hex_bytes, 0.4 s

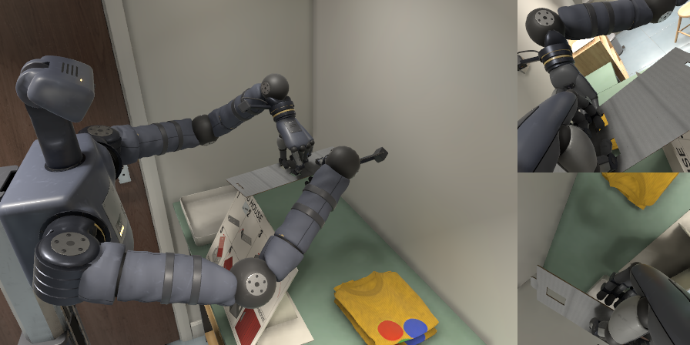R 122 607 994, -26 11 96, 11 99 -9, 26, tips 15 26 124, 21 67 126, 4 68 125, -12 68 122, -28 70 109. L 46 605 987, -4 100 -7, -49 4 87, 8, tips 18 -30 107, 18 -62 109, 6 -45 62, -10 -43 56, -22 -41 51. Camera 993, -3 52 85, 100 6 0

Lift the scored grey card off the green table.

800800800800800800D7D7FF8477FE8007A28058007C18008007A68007FE7A3801800800800800800800FFF800800800800800800800800800800800800800800800
